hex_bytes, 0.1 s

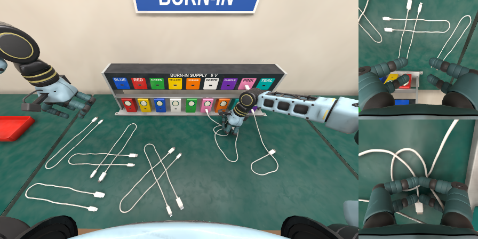R 248 525 371, -16 99 1, 9 1 100, 0, tips 19 -4 111, 19 7 111, -19 8 108, -19 -8 108. L -344 308 277, 0 100 0, -100 0 0, 33, tips 19 25 110, 19 -25 110, -19 -25 110, -19 25 110. Base. Head 0 50. Camera 521, 0 77 64, 100 0 0

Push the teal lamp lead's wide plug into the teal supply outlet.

8037FF7E8800800800FFF800800800800800800800800800800800800800800800800800800B31800800800800800800800800800800800800800800800800800
